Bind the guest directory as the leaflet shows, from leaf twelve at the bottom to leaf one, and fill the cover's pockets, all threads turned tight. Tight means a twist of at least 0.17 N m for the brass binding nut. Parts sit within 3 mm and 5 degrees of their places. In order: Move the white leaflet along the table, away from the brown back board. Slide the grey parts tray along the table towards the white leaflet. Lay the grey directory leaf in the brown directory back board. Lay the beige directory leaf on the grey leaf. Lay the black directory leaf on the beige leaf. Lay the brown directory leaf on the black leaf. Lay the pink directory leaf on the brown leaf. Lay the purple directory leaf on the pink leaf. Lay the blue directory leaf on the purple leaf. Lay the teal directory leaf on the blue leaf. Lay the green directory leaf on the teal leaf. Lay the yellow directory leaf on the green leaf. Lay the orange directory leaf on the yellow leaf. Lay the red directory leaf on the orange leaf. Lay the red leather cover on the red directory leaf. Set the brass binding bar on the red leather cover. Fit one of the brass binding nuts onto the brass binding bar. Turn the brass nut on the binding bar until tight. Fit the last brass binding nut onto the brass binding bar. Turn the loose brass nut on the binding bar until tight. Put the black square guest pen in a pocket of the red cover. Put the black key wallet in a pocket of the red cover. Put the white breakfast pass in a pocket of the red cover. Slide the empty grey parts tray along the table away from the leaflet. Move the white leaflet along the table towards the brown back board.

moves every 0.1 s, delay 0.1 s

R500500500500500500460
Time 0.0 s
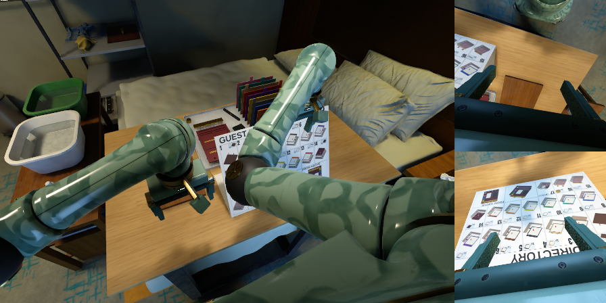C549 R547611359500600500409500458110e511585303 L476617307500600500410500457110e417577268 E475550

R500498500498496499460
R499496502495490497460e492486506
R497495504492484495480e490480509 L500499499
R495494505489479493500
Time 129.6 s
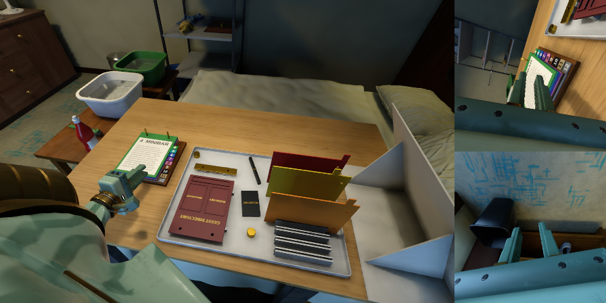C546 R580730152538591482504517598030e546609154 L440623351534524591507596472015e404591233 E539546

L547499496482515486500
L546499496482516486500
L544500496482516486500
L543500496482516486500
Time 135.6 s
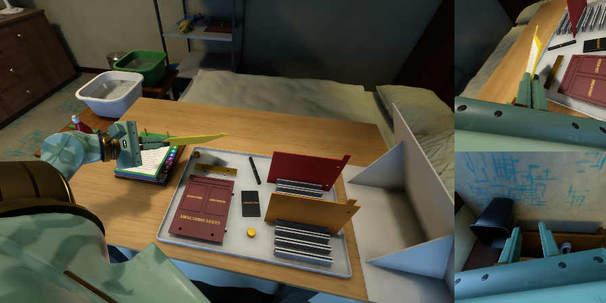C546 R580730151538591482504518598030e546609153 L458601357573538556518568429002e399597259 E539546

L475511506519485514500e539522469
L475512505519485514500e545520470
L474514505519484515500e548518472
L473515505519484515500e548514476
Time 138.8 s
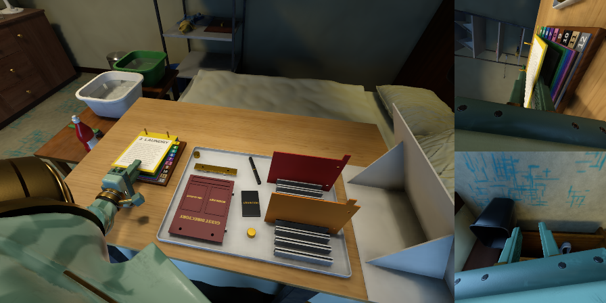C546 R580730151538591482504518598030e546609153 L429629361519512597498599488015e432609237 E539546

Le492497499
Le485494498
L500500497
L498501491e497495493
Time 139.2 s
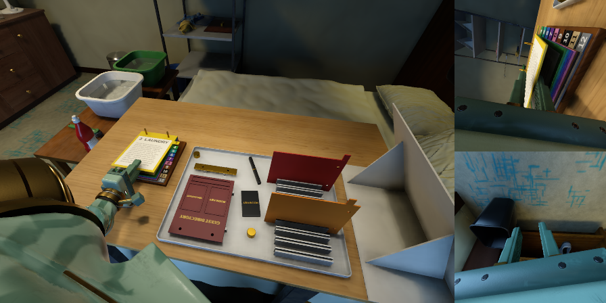C546 R580730151538591482504518598030e546609153 L429629361519512597498599488015e429608237 E539546

L497501485e501494487
L497499478e501490481
L504493475497502497500e485481477
L521483478491508493500e446463484
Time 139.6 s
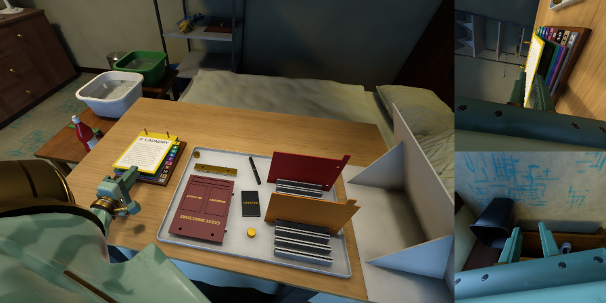C546 R580730151538591482504517598030e546609154 L429629352520514597499599486015e426603229 E539546

L537479483486513489500
L545485486483515486500
L547493486482515485500
L546498486481515485500
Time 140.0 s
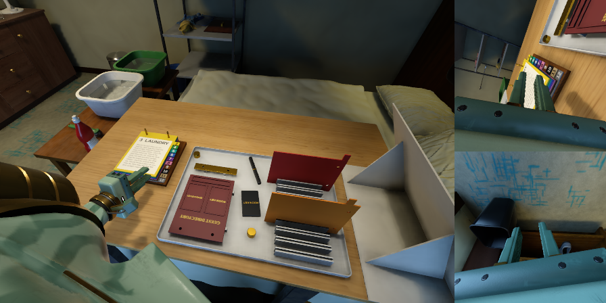C546 R580730151538591482504518598030e546609153 L444622346539527588510594466015e397584234 E539546

L544500486481516486500
L543501487482516486500
L542500487482516486500
L541500487482516486500
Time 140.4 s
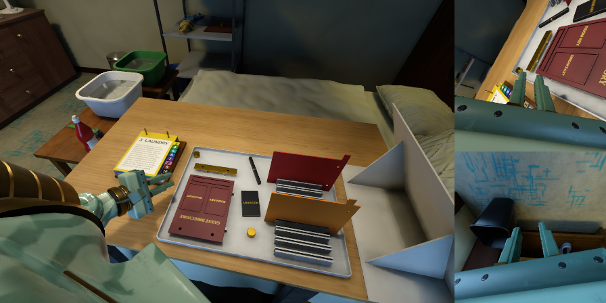C546 R580730151538591482504518598030e546609153 L464622340566538564519575436015e380568261 E539546

L541499487482516486500
L541499487482516486500
L541498487482516486500
L540498487483515486500e513521525
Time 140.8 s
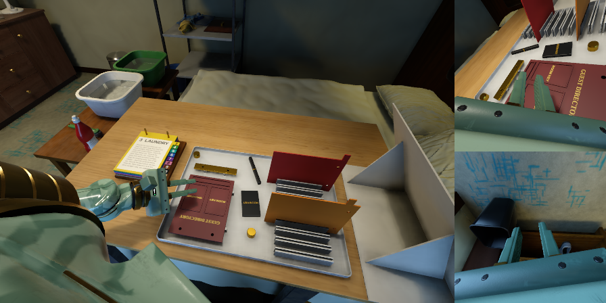C546 R580730151538591482504518598030e546609153 L480622335584537540516554418015e380569273 E539546

L539497486483515486500e517527520
L539497486482516486500e520530519
L539496487482516485500e525534517
L538496488482516485500e530538513
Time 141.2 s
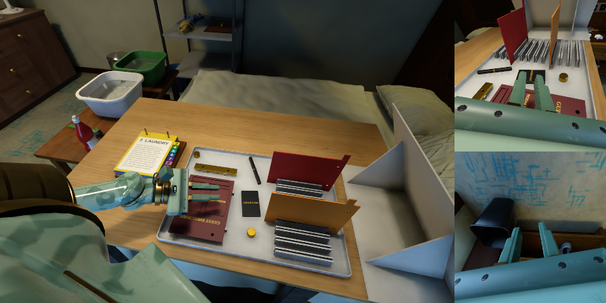C546 R580730151538591482504518598030e546609153 L497622329596525512505528404015e387579283 E539546

L536495488483515486500e534538509
L532495489486513488500e534536504
L526496491489511491500e531530501
L518497494492507494500e524520500
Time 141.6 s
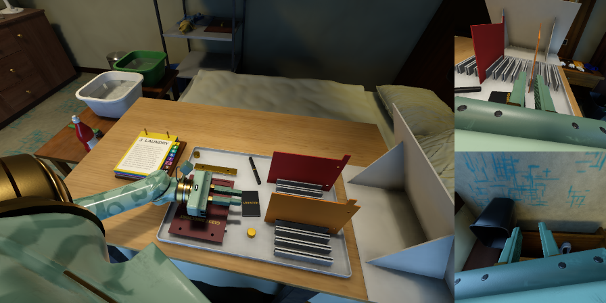C546 R580730151538591482504518598030e545609153 L511620323599506488488506401015e400594287 E539546

L511498497495504496500e515511500
L504499498498502498500e507505500
hold
hold
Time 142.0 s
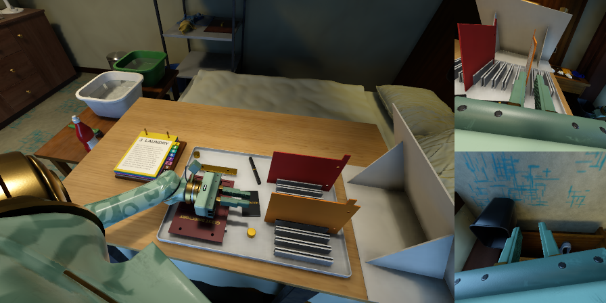C546 R580730151538591482504518598030e546609154 L515620322598500482482500402015e407601287 E539546

L518504497
L535508494501500500500
L539506493
L532503494
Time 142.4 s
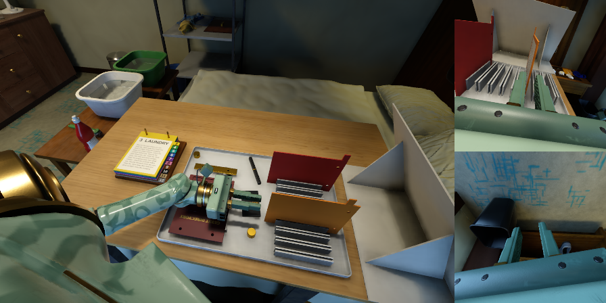C546 R579730151538591482504518598030e545609154 L526622320598500482482501402015e415605289 E539546

L523501496
L516500497500500500485
L508499499
hold
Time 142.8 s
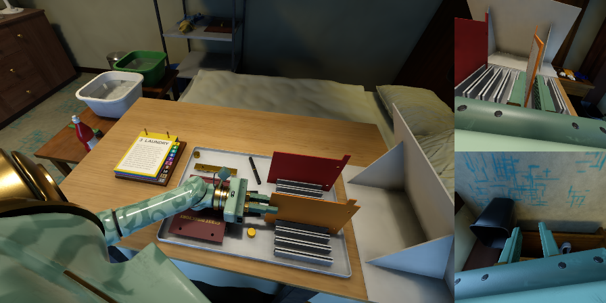C546 R580730151538591482504518598030e545609154 L534622319598500482482501402002e420608290 E539546

L500500500
L500498500
L498490501
L495480501
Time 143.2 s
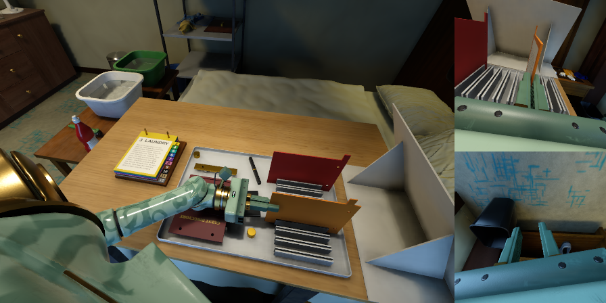C546 R580730151538591482504518598030e545609154 L534621319598500482482500402002e419607291 E539546

L494475501
L494476501
L497485501
L499495500500500500500
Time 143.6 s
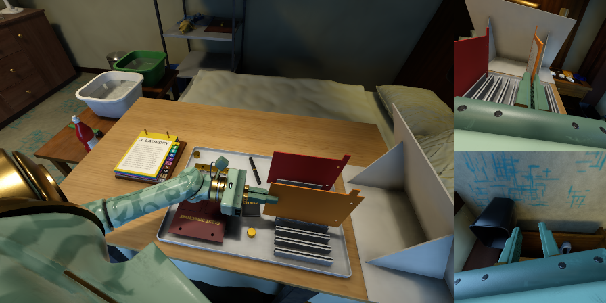C546 R580730151538591482504518598030e546609154 L531612320598500482482501402002e415603293 E539546

hold
hold
L484498502
L467496506
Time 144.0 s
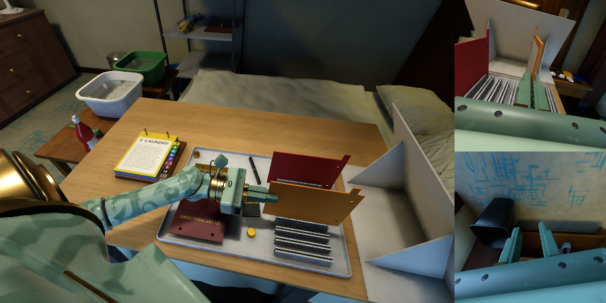C546 R580730151538591482504518598030e545609154 L531612320598500482482501402002e414603294 E539546

L451494509
L443493510500500499500e469484478
L439492511e476490468
L438493511e483494466
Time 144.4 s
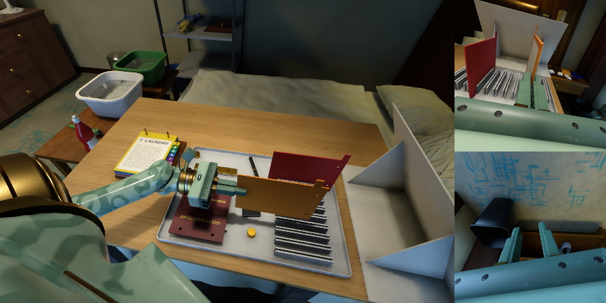C546 R580730151538591482504518598030e546609153 L509609323598501482482501402002e402596288 E539546

L438493512e486494470
L440493513502498501500e487492475
L449491514507493506500e485487476
L460488515513489510500e485484476
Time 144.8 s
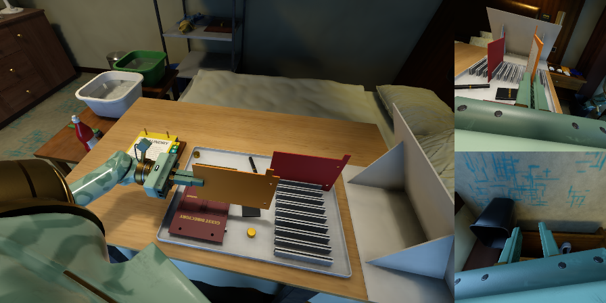C546 R580730151538591482504518598030e546609153 L481606329599505487487505401002e393591273 E539546

L470487516517486512500
L476488516518485513500
L479489516519484514500
L480489516519484514500
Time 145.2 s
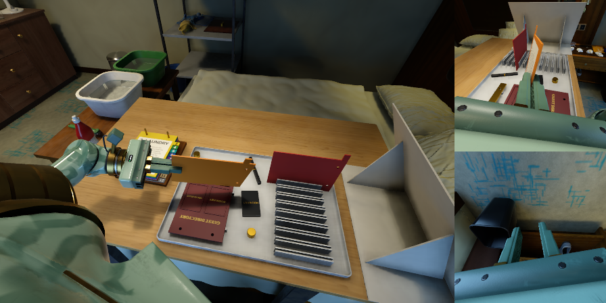C546 R580730151538591482504517598030e546609154 L471601335597523509503526403002e390586265 E539546

L479491516519484514500
L479494515519484514500e506502473
L478496515519485514500e510506475
L478497515518485514500e512508476
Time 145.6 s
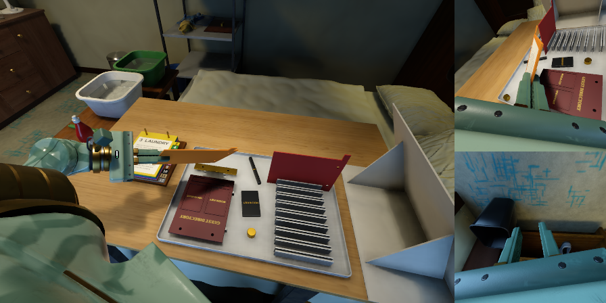C546 R580730151538591482504518598030e546609154 L462598342585536539515554417002e390584254 E539546

L478499515518484514500
L478500515519484514500
L477501515519484514500
L477503515519484514500
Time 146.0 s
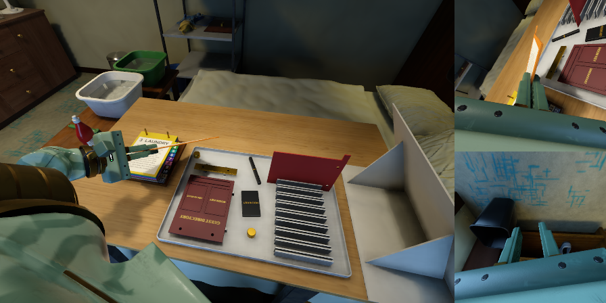C546 R580730151538591482504518598030e546609154 L452598348564538567518577439002e396589244 E539546

L476506514519485514500
L476509514518485514500e540523484
L474515515518485514500e540521487
L474521515517485513500e536517491
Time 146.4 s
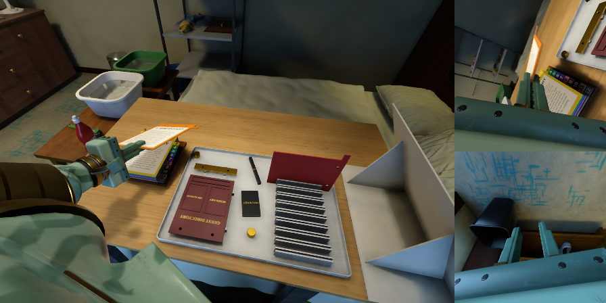C546 R580730151538591482504517598030e546609154 L440602356536525590509595470002e415601235 E539546

L477528512513489510500e520509495
L482533510509492507500e499500500
L485532508506495504500e482493505
L488528506504497503500e471486509
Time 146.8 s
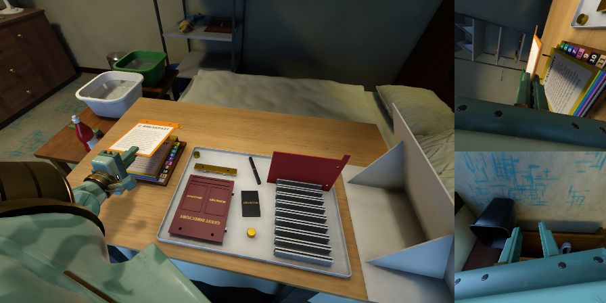C546 R580730151538591482504518598030e546609153 L431614360522514597500599486002e416601235 E539546

L491520504502498502500e470484510
L494513501501498502500e476487509
L497507500
hold
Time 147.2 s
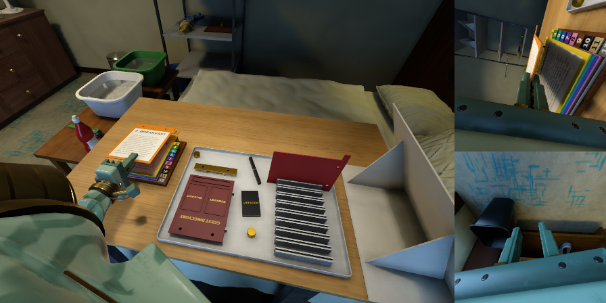C546 R580730151538591482504518598030e546609153 L429620361519512598498599488002e407596238 E539546

hold
hold
hold
hold
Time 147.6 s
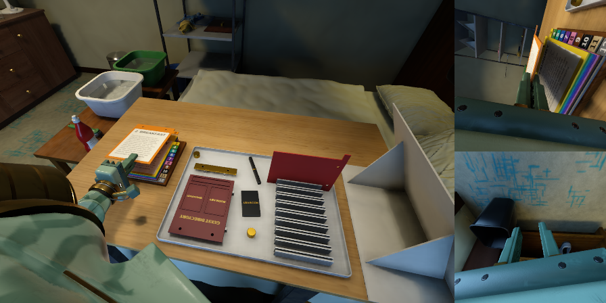C546 R580730151538591482504518598030e545609153 L429620361519512597498599488002e406596238 E539546

L501499500
hold
hold
hold
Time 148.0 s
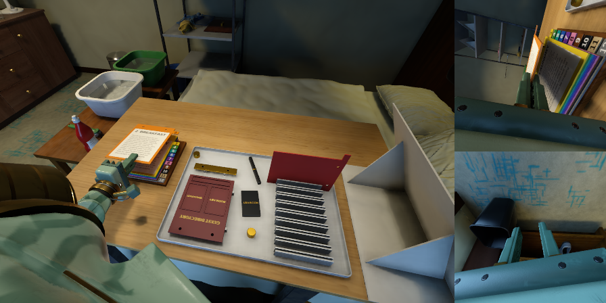C546 R580730151538591482504518598030e545609153 L429620361519512597498599488002e406596238 E539546

L501500502
L501503502
L500509501
L500513500
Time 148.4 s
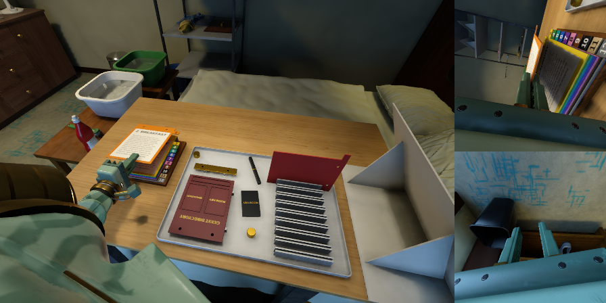C546 R580730151538591482504518598030e545609153 L429621362519512597498599488002e406596239 E539546

L500509500500501500500
hold
hold
hold
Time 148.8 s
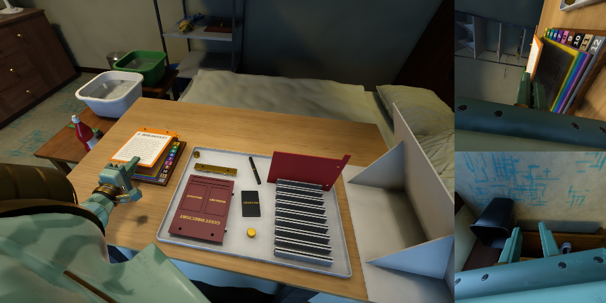C546 R580730151538591482504518598030e545609153 L429624362520512597498599488002e400593242 E539546

L500507500
L500513500500500500513
L500510500
hold
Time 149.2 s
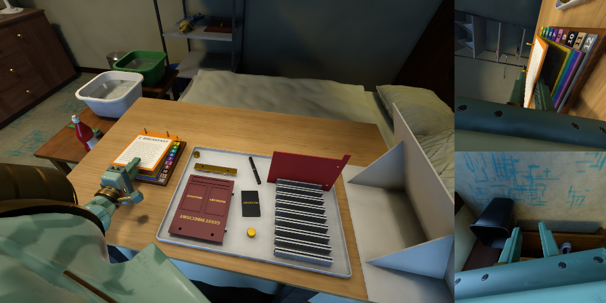C546 R580730151538591482504518598030e546609153 L429628362520512597498599488015e399592245 E539546

hold
L500500499
L499501494
L497501487
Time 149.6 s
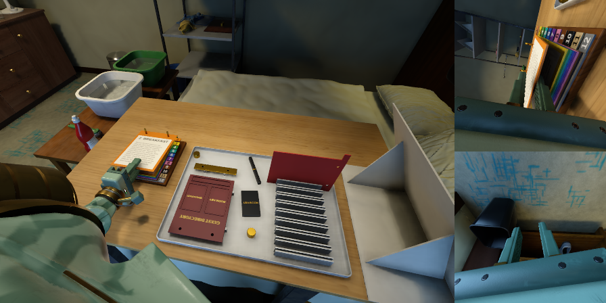C546 R580730151538591482504518598030e545609153 L429628361520512597498599488015e398592245 E539546

L497499479
L499496476499500499500
L509492484496503496500
L520488494492506494500
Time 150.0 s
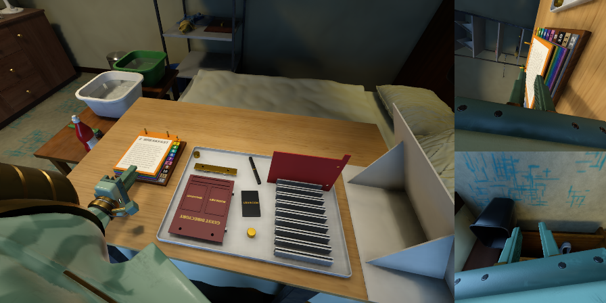C546 R580730151538591482504518598030e545609153 L429627353520513597499599487015e396587240 E539546

L528485500491508493500
L534485501490510491500
L541489502486512489500
L545495503482514487500
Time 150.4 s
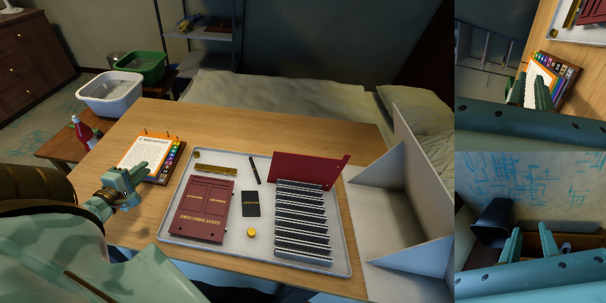C546 R580730151538591482504517598030e545609153 L441622353535523591508596472015e408594233 E539546

L545499504482515486500
L544501503482516486500
L544502502481516487500
L545502501481516487500
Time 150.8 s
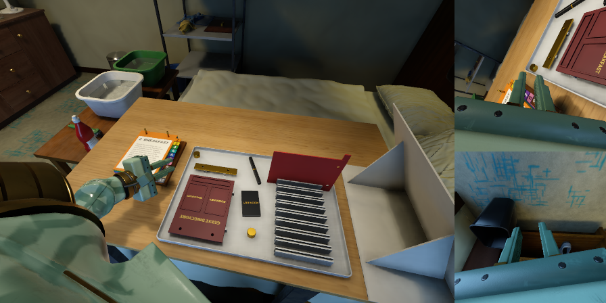C546 R580730151538591482504518598030e546609153 L460621354559536573518582446015e410601242 E539546

L545502501482516486500
L545501501482516486500e490500549
L544500502481516486500e497501550
L543500501481516486500
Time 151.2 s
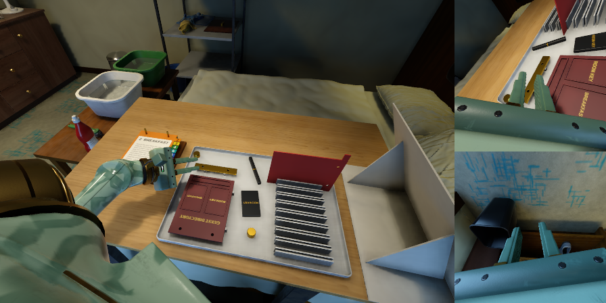C546 R580730151538591482504518598030e546609153 L480621355580537547517561422015e404601261 E539546

L542500501482516486500
L542499501482516486500
L542499502482515487500
L541499502482515487500e532509539
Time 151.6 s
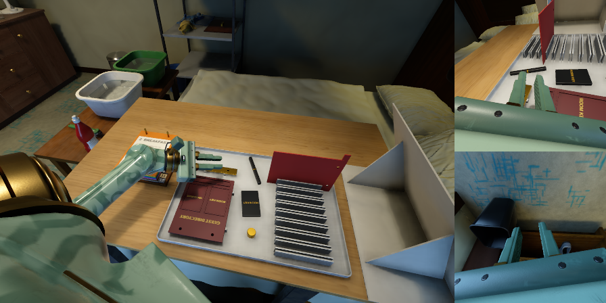C546 R580730151538591482504518598030e546609153 L498621356595527518508535407015e408603281 E539546

L540498502482515486500e539510535
L538497502483514487500e540507533
L533497502485513489500
L525497502488510492500
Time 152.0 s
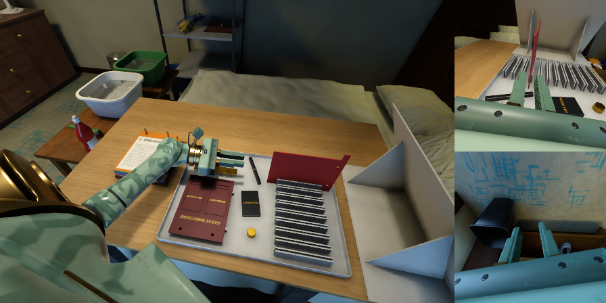C546 R580730151538591482504518598030e546609154 L515620356599509492491510401015e423606296 E539546

L517498501492506495500
L510499500496503497500
hold
hold
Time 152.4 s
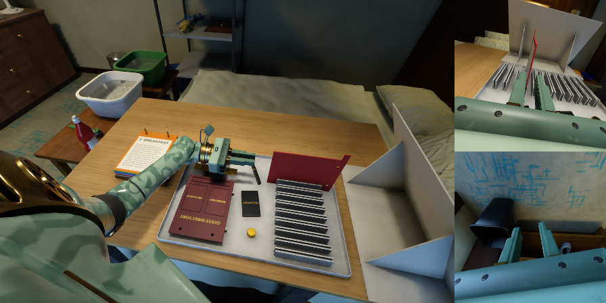C546 R580730151538591482504518598030e546609154 L522619357599500483483501402015e433606304 E539546

L499500500500500500500
hold
hold
hold
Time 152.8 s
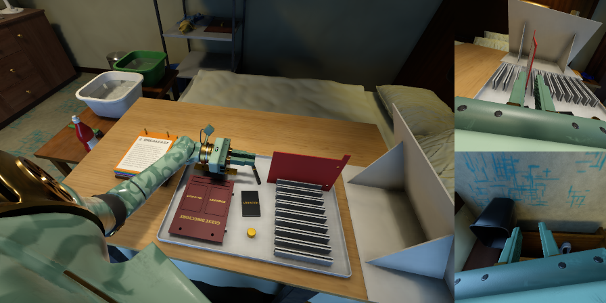C546 R580730151538591482504518598030e546609154 L522619357598500483483501402015e433606304 E539546

hold
L499501500
hold
hold
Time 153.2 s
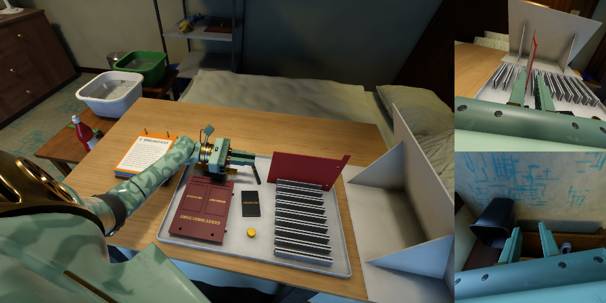C546 R580730151538591482504518598030e546609154 L521619357598500483483501402015e433606304 E539546

hold
L518505496
L536508493
L540506492
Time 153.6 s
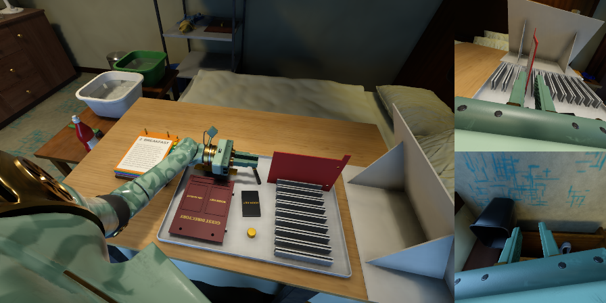C546 R580730151538591482504518598030e546609154 L527621356598500483483501402015e435607304 E539546

L532503494
L523500496
L516499497500500500485
L509500498
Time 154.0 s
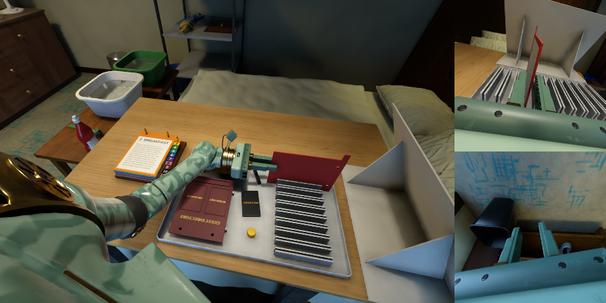C546 R580730151538591482504518598030e546609154 L539622354598500482482501402015e444609304 E539546

hold
hold
L499498501
L497489501
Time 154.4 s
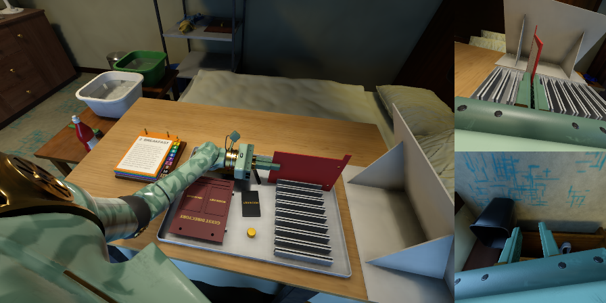C546 R580730151538591482504518598030e546609154 L541622353598500482482500402002e446609304 E539546

L495480501
L494475501
L494476501
L496485501
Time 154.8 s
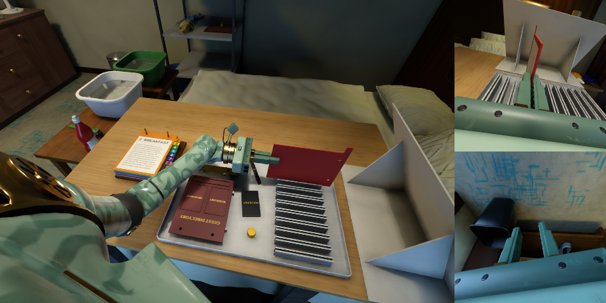C546 R580730151538591482504518598030e546609154 L539614354598500482482500402002e442608305 E539546

hold
hold
hold
L485498502
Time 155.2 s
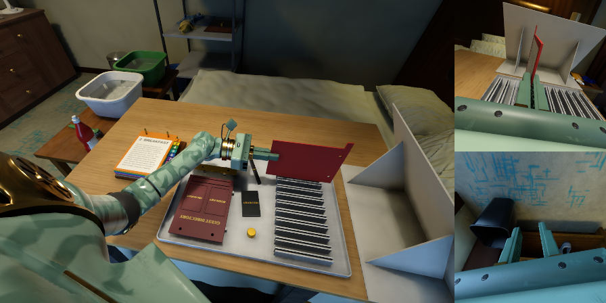C546 R580730151538591482504518598030e545609154 L538612354598500482482501402002e440607306 E539546

L469496505
L454494508e471495497
L445493510e468492496
L441493511
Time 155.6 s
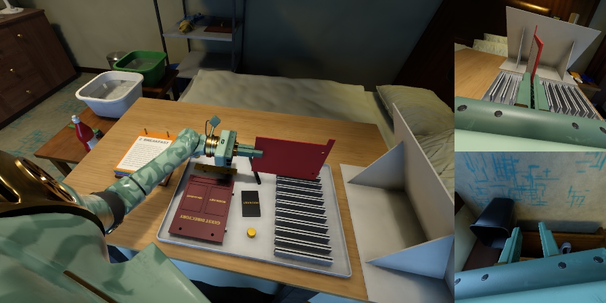C546 R580730151538591482504518598030e545609153 L523610356599500483483500401002e432605305 E539546

L440493511
L440493511e476491495
L441492511501499500500e484496492
L448491508505495504500e480496486
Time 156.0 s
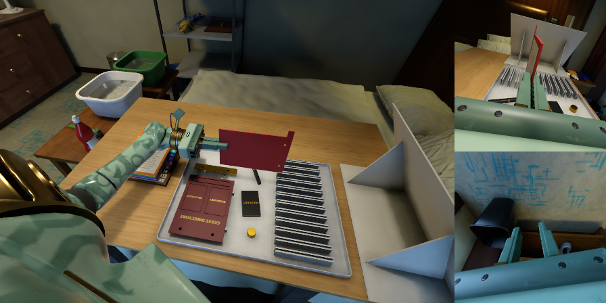C546 R580730151538591482504518598030e546609153 L498607361599500483483501401002e419601303 E539546

L455490505510491508500e473493481
L464488503515488511500e473493476
L472488502517486513500e477496472
L478489501518485514500e483499470
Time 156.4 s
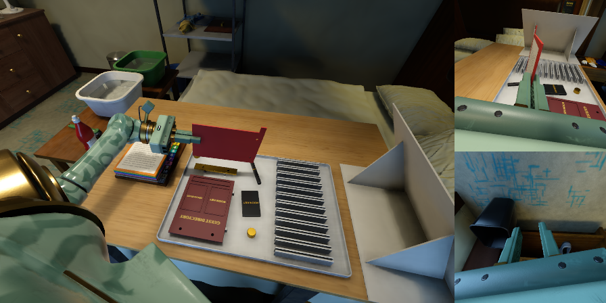C546 R580730151538591482504518598030e546609153 L480603363599515499496516401002e409598295 E539546

L478490500518486513500
L478492500518486513500e488499470
L478496501518485513500
L477499501518485513500
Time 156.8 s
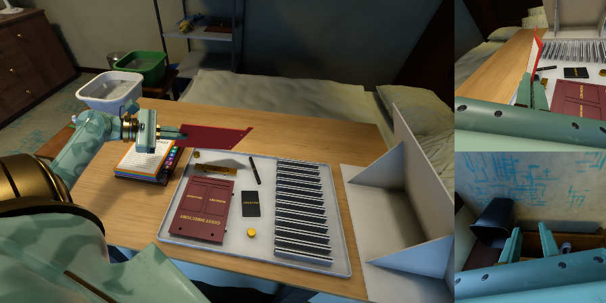C546 R580730151538591482504518598030e546609153 L470599364591532527511542410002e402597282 E539546

L476501501518485513500
L476503500518485514500
L477505500517485514500
L477508500517486513500e527518466
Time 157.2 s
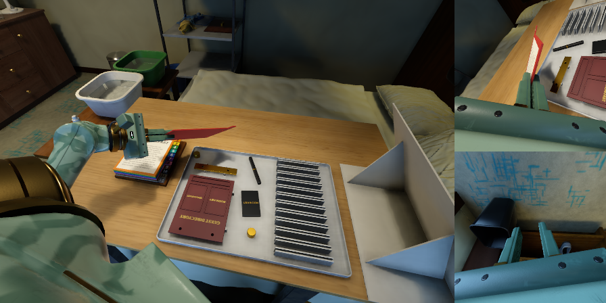C546 R580730151538591482504518598030e546609153 L459601364572539558518570431002e405602264 E539546

L476510500518486513500
L475511500518485514500
L475512499518485514500
L474513499518485513500
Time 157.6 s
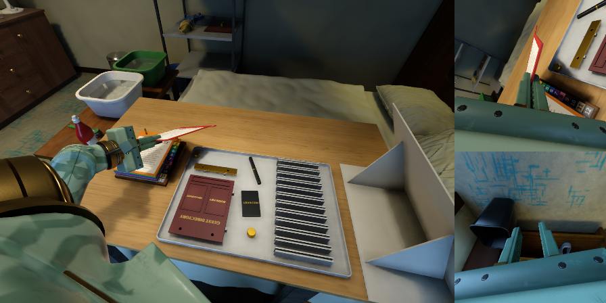C546 R580730151538591482504518598030e546609153 L449605364552534579515587453002e417608253 E539546

L473515499518485513500
L472519497516486513500
L472523496514488511500e511495478
L475523496511491508500e494492483
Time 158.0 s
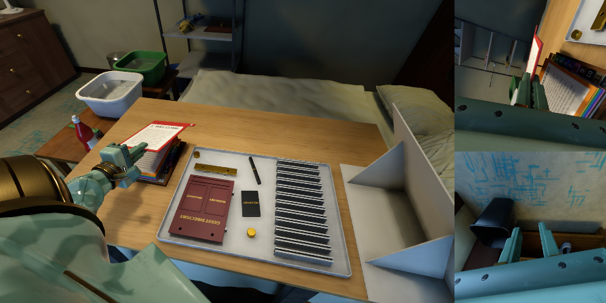C546 R579730151538591482504518598030e545609153 L436613363526518595503598481002e433611239 E539546

L478521497507494505500e491493490
L485515498504496503500e495496496
L491509498502498502500
L496505499501499501500
